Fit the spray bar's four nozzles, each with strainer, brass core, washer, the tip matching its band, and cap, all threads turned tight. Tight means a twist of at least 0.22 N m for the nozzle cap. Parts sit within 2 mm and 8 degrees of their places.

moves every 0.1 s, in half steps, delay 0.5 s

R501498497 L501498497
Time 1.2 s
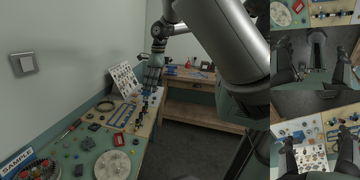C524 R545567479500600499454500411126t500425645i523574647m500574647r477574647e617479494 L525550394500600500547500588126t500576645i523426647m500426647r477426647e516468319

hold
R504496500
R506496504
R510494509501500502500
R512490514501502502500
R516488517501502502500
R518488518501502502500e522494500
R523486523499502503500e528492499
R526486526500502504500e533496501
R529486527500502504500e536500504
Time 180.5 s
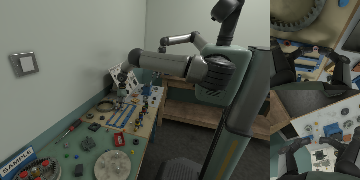C524 R561589543500600500444500417022t500479629i523602629m500519630r477602629e632501549 L477630475500600500519500598012t500517629i523399631m500488631r477399631e503525412

L501490497
L503480497i500501500
L512460493502496504500i500501500
L526440489502490506500r500499499
L551432481502486510500
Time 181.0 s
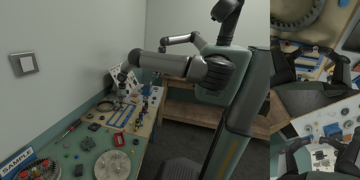C524 R561589543500600500444500417022t500479629i523602629m500519630r477602629e632501549 L477630475500600500519500598011t500517629i523403634m500488630r477404634e504525412

L575432473501482513500
L591442469501482513500r500501500
L599450468501482513500
L599460468501480513500e517450504
L603466466498480512500e530438520
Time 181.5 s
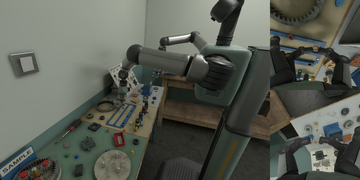C524 R561589543500600500444500417022t500479629i523602629m500519630r477602629e632501549 L480622475498600500516500599011t500517629i523405635m500488630r477405635e502519408

L600476465498482512500e539444531
L596486465498482512500e539460538
L572508470497484508500e538474540
L547528476498488505500e527498539
L522532485500492504500e513512527
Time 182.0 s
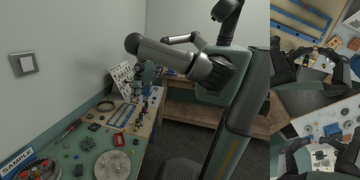C524 R561589543500600500444500417022t500479629i523602629m500519630r477602629e632501549 L503607467485599501498499600011t500517629i523406635m500488630r477405635e501505401

L505526491499494503500
L500514496
hold
L501498497
hold
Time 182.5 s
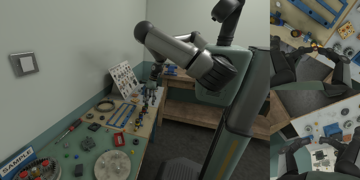C524 R561589543500600500444500417022t500479629i523602629m500519630r477602629e632501549 L525607459476597496484500599011t500517629i523406635m500488630r477405635e510495410

hold
hold
hold
L499500498
hold
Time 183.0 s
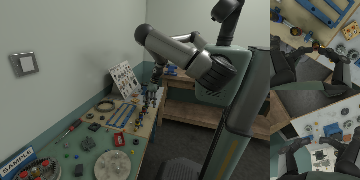C524 R561589543500600500444500417022t500479629i523602629m500519630r477602629e632501549 L526611459475597495481501598011t500517629i523406635m500488630r477405635e511498413

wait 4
L501500497
L499504498501500502500
L497508499
L495508498
L497506497
L498506496
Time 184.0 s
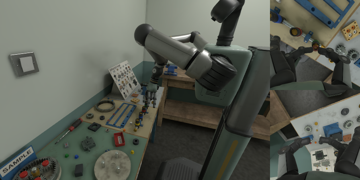C524 R561589543500600500444500417022t500479629i523602629m500519630r477602629e632501549 L525611459475597495481501598011t500517629i523406635m500488630r477405635e511498413

L501506497
L501504497
L501502497
L501502497
L501502497
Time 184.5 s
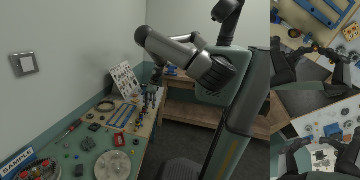C524 R561589543500600500444500417022t500479629i523602629m500519630r477602629e632501549 L524613459474596495481500598011t500517629i523406635m500488630r477405635e511499413

L501502497
L501502497
L501498497
hold
hold
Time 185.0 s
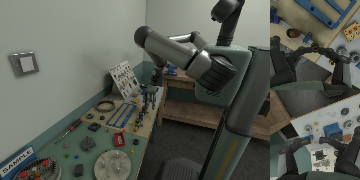C524 R561589543500600500444500417022t500479629i523602629m500519630r477602629e632501549 L524615459474596495481500598011t500517629i523406635m500488630r477405635e511500414

hold
hold
hold
L503498497
hold
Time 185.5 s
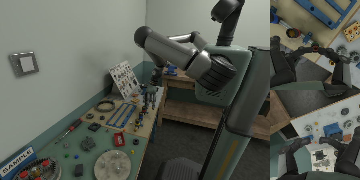C524 R561589543500600500444500417022t500479629i523602629m500519630r477602629e632501549 L524615459474596495481500598011t500516628i523406635m500488630r477405635e511500414

L506500498
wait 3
Lt500499500m500501500
Lt500501500m500499500
hold
Lt500502500m500498500
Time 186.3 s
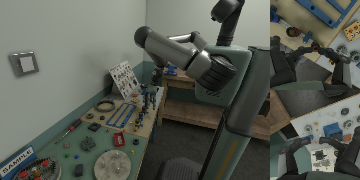C524 R561589543500600500444500417022t500479629i523602629m500519630r477602629e632501549 L525615459474596495481500598011t500516628i523406635m500488630r477405635e511500414

Lt500502500m500498500
Lt500504500m500496500
Lt500506500m500496500
Lt500506500
Li500499499m500497500r500499499
Lt500500501i500496497r500496497
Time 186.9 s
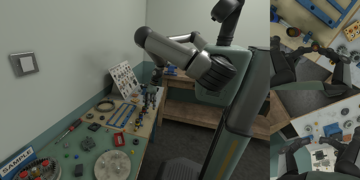C524 R561589543500600500444500417022t500479629i523602629m500519630r477602629e632501549 L525615459474596495481500598013t500517628i523406635m500486630r477405635e511500414

Li500494496r500495496
Li500494496
Li500495497r500496497
Lt500499500
hold
Lr500498499
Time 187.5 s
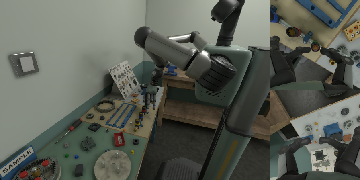C524 R561589543500600500444500417022t500479629i523602629m500519630r477602629e632501549 L525615459474596495481500598023t500523628i523404634m500482630r477404634e511500414

L503496497t500501500m500498500
L506482498502502499500t500502500m500497500
L504468498
L488464498500508496500
L469472498501514493500t500501500
L438494496502520488500
L411512494500526485500
L399526492499530483500
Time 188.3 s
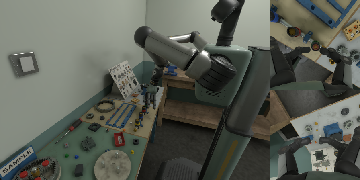C524 R561589543500600500444500417022t500479629i523602629m500519630r477602629e632501549 L526613459474597495482500598024t500522629i523398629m500480630r477397629e511499414

L397530493500532485500
L396532493498532486500
L398532495498532484500e478544483
L401532496498530486500e479556491
L403532495497526488500e484564504
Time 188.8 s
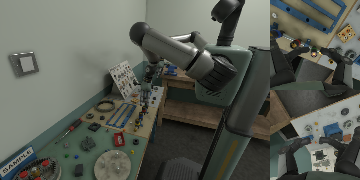C524 R561589543500600500444500417022t500479629i523602629m500519630r477602629e632501549 L513609459482598499497500600027t500523629i523398629m500478630r477397629e504497401

L424530495498516494500e490558508
L446530494e496546510
L468524496
L486520497
L497510499
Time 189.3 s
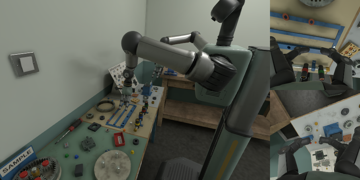C524 R561589543500600500444500417022t500479629i523602629m500519630r477602629e632501549 L484618458497600501526500597027t500523629i523398629m500478630r477397629e497507393

hold
hold
hold
hold
hold
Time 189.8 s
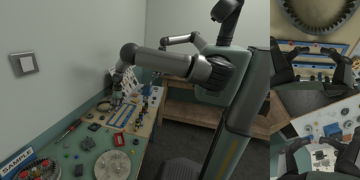C524 R561589543500600500444500417022t500479629i523602629m500519630r477602629e632501549 L471626457500600500533501594027t500523629i523398629m500478630r477397629e496518395

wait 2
L501500497
L501504497
L501506497
L501506497
L501508497
L501508497
L501506497
L501504497
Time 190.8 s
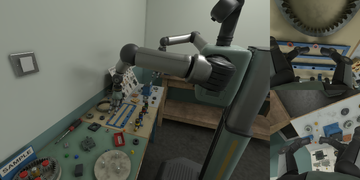C524 R561589543500600500444500417022t500479629i523602629m500519630r477602629e632501549 L471627457499600500533501594027t500523629i523398629m500478630r477397629e496519396

hold
L501502497
L501502497
L501502497
L501502497
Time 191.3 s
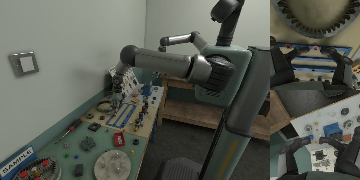C524 R561589543500600500444500417022t500479629i523602629m500519630r477602629e632501549 L470629457499600500533500594027t500523629i523398629m500478630r477397629e496520396

L501498497
hold
hold
hold
hold
Lt500501500
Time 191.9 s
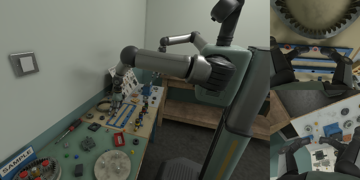C524 R561589543500600500444500417022t500479629i523602629m500519630r477602629e632501549 L471630458499600500533500594027t500523629i523398629m500478630r477397629e496521396

Lt500499500m500501500
Lt500495500m500504500
Lm500505500
Lm500505500
Lt500497500m500505500
Lt500497500m500505500
Lm500505500
Lt500497500m500505500
Lt500496500m500505500
Lt500500499i500501501m500502499r500501501
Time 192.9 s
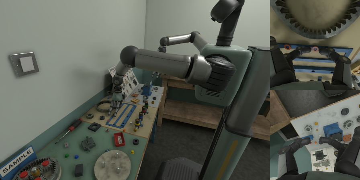C524 R561589543500600500444500417022t500479629i523602629m500519630r477602629e632501549 L471630458499600500533501594018t500519629i523398629m500483630r477397629e496521396

Li500502502r500503502
Li500503502r500503503
Li500503502r500503502
Li500502502m500501499r500505504
Li500504503r500504503
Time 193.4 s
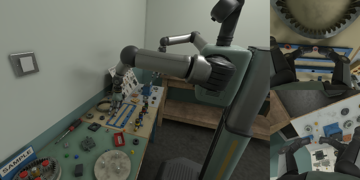C524 R561589543500600500444500417022t500479629i523602629m500519630r477602629e632501549 L471630458499600500533500594012t500517630i523398629m500487631r477397629e496520396

hold
Lt500498500i500502502m500502500r500502502
L500498496i500501501
L500488496
L503476497i500500499m500502499r500499499
L513450495i500499499r500498498
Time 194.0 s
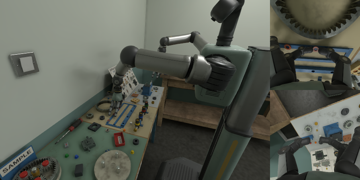C524 R561589543500600500444500417022t500479629i523602629m500519630r477602629e632501549 L471630458499600500533501594012t500518629i523401633m500488630r477403634e496521396

L530424488i500501500
L558420478501492502500i500501501r500501500
L587430468503482507500
L606446463504472514500
L614464461503466518500
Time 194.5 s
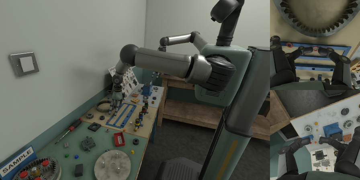C524 R561589543500600500444500417022t500479629i523602629m500519630r477602629e632501549 L471627457499600499533501594012t500517629i523405635m500488631r477404635e496519396

L616476461501462519500e508476503
L613482464501460519500e523458536
L600498465501464517500e530462557
L580512469499470513500e525488561
L549522477498478510500e517504551
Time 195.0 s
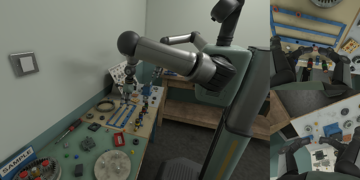C524 R561589543500600500444500417022t500479629i523602629m500519630r477602629e632501549 L492609450491600501517500599012t500517629i523405635m500488631r477405635e494506383

L519526488498486505500e510506535
L504518494e505504517
L500506496500498500500e502500506
hold
hold
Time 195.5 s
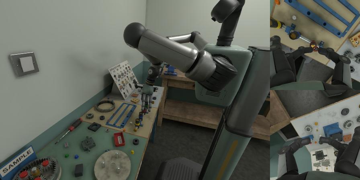C524 R561589543500600500444500417022t500479629i523602629m500519630r477602629e632501549 L518608442476597497485500599012t500517629i523405636m500488631r477405635e500498392

hold
hold
hold
hold
hold
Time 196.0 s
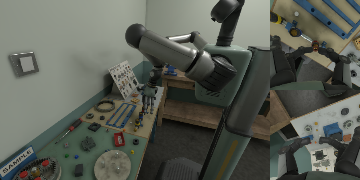C524 R561589543500600500444500417022t500479629i523602629m500519630r477602629e632501549 L519611441474597495481500598012t500517629i523405636m500488631r477405635e502499397

hold
L501500497
L498504496
L497506497
L497506497
L497506497
L498508496
L501506497
L502504499
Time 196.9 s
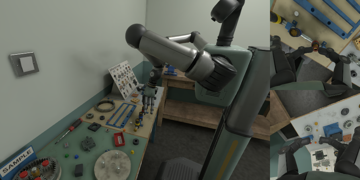C524 R561589543500600500444500417022t500479629i523602629m500519630r477602629e632501549 L518612441474597495481500598012t500517629i523405636m500488631r477405635e501499397

L501502497
L501502497
L501502497
L501502497
L501504497
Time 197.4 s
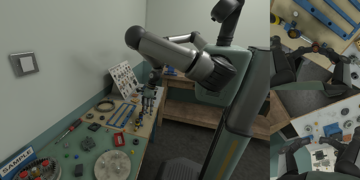C524 R561589543500600500444500417022t500479629i523602629m500519630r477602629e632501549 L518614441474597495481500598012t500517629i523405636m500488631r477405635e501501397

L501498497
hold
hold
hold
hold
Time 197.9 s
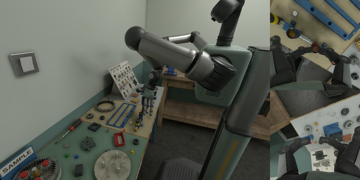C524 R561589543500600500444500417022t500479629i523602629m500519630r477602629e632501549 L518615441474597495481500598012t500517629i523405636m500487631r477405635e501501398

hold
L503500497
hold
L506498498
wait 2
L501500497t500499500
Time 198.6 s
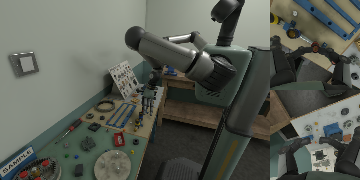C524 R561589543500600500444500417022t500479629i523602629m500519630r477602629e632501549 L518614441474597495481500598012t500517629i523405636m500487631r477405635e501501398

Lm500501500
Lt500501500m500499500
hold
Lt500502500m500498500
Lt500502500m500498500
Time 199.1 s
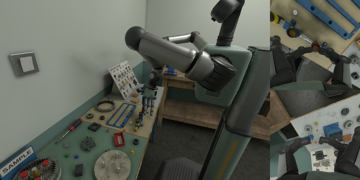C524 R561589543500600500444500417022t500479629i523602629m500519630r477602629e632501549 L518614441474597495481500598012t500517629i523405636m500487631r477405635e501501398

Lt500505500m500496500
Lt500506500m500496500
Lt500506500
Lt500503500i500498499m500497500r500498499
Lt500499500i500495496r500495497
Li500494495r500494496
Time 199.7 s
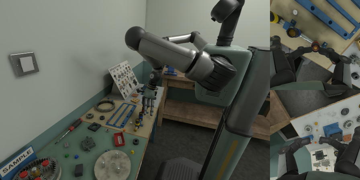C524 R561589543500600500444500417022t500479629i523602629m500519630r477602629e632501549 L518615441474597495481500598014t500518629i523405636m500486631r477405635e501501398

Lr500496496
Lr500498498
Lr500498498
L501496497t500501501i500496496m500498500
L499480498t500502500m500497500
L495464498499504498500r500496496
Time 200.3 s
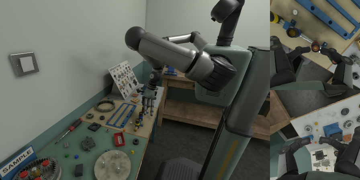C524 R561589543500600500444500417022t500479629i523602629m500519630r477602629e632501549 L518615441474597495481500598024t500522629i523402633m500481631r477400632e501501398

L472466496500510496500i500498498
L444482495501516493500i500495496
L417510493502522488500
L396530493500528485500
L389542494499530483500e475532445
